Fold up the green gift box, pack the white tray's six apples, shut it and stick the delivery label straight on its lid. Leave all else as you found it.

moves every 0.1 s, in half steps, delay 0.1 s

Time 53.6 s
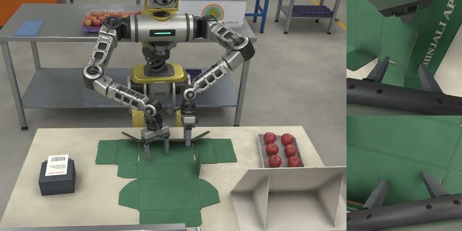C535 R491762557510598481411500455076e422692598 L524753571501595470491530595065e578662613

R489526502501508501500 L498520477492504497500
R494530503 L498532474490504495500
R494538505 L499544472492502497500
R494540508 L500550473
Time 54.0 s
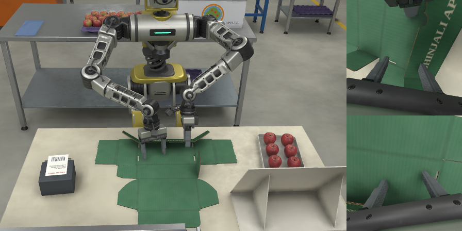C535 R489763558509597479408500460076e421693599 L523754569503594467494533594067e576663613

R500508494503500500500 L500506494503500500500
R500506494503500500500 L500496497
L499498496494500500500
R500508500
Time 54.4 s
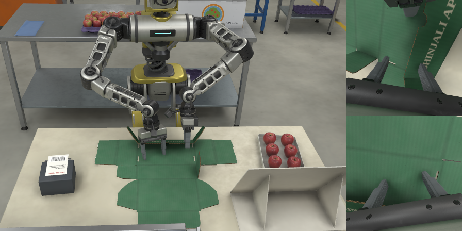C535 R489763557509597479408500460076e421693599 L523754568502595469494531595065e576663613

hold
hold
R499512501
R499518501
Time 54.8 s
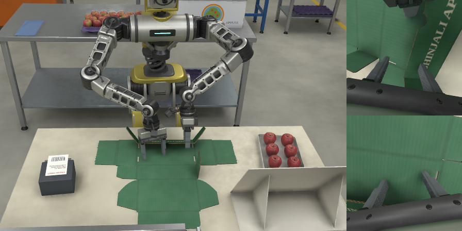C535 R489763557509597479408500460076e421693599 L523754568502595468494532595065e576663613

R497522503 L498492504500500500500
R497528506 L495472515501502501500
R497534506 L494466541506502500500
R495540507 L495472569511500501500e518472511
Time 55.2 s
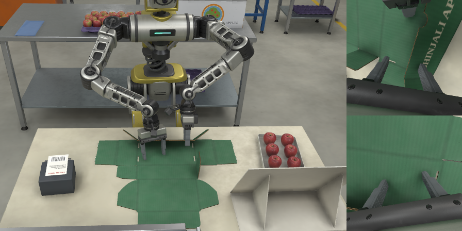C535 R489763557509597479408500460076e421693599 L523750571502595469495531595065e578660614

R495542507 L505492571e522480512
L516512553500500500500e522496512
L514516528
L505508509
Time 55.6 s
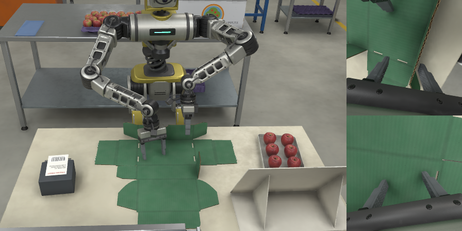C535 R489763557509597478408500460076e421693599 L524749585502596472495528596065e583658616

hold
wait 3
L502504496
hold
hold
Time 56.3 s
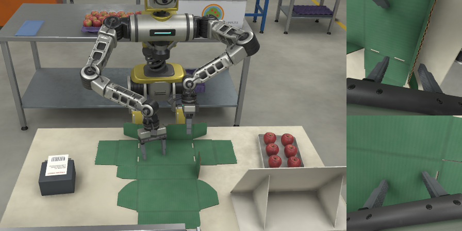C535 R489763557509597478408500460076e421693599 L525749585502596472495528596065e583658616

L521514502
L546524509e544522525
L563540519501502501500e562540539
Re505516506 L567548520e566552549
